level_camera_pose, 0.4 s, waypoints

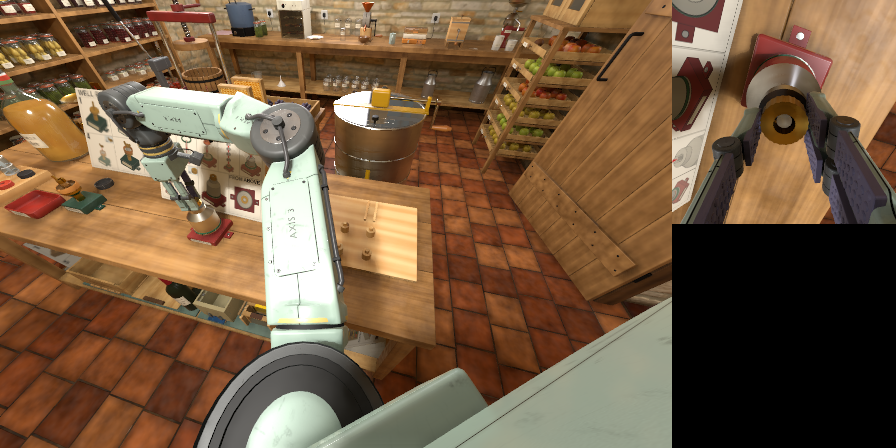R -402 416 467, 0 100 0, 7 0 -100, 34. Base. Head -22 48. Camera 558, 0 74 67, 100 0 0
R400604367500600500507500400034 B500500500 E500500

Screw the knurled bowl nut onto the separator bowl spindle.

R400604367500600500507500400049 E501500
